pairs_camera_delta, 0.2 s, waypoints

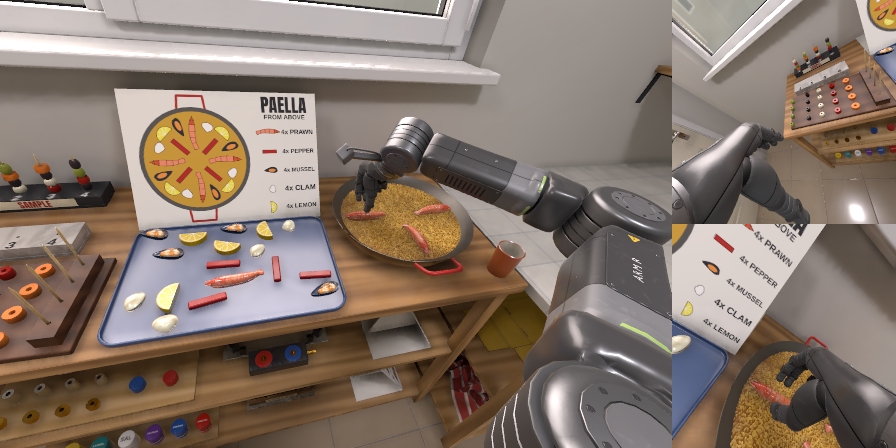R 69 -53 682, -10 75 65, -17 -66 74, 29, tips 14 25 124, 23 69 126, 6 69 126, -10 40 66, -21 39 60. L -566 170 85, -9 76 65, 62 55 -56, 96, tips 15 12 123, 21 -106 124, 4 -106 125, -13 -107 122, -28 -104 102. Base. Head -39 34. Camera 480, 10 -76 -65

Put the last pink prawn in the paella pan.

R: position x=-89 y=+35 z=-62 rotation rx=-0.1 ry=+0.6 rz=+0.2 grip=+3 thumb thumb_x=+0 thumb_y=-2 thumb_z=+0 index index_x=+0 index_y=+2 index_z=+0 middle middle_x=+0 middle_y=+2 middle_z=+0 ring ring_x=+0 ring_y=+0 ring_z=+0 little little_x=+0 little_y=+0 little_z=+0 | L: position x=-1 y=+0 z=+0 | base forward=+0 left=+1 turn_left=+0.0 | head pan=+0.2 tilt=+0.0
